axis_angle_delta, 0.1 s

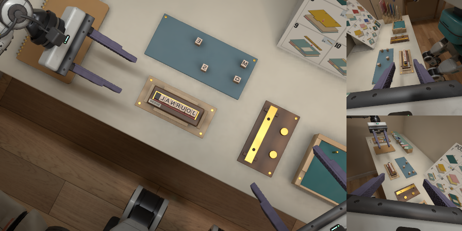R 391 -78 252, 42 69 -59, 85 -53 -1, 128. L 422 305 154, 2 -81 -59, -100 -3 0, 61. Base. Camera 306 126 1303, 8 4 -100, 46 -89 0

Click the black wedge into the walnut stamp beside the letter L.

right position: 0.0 0.0 0.0
left position: 0.0 0.4 0.5; rotation: -0.05 0.37 -0.93 0.3; gripper: 10.0
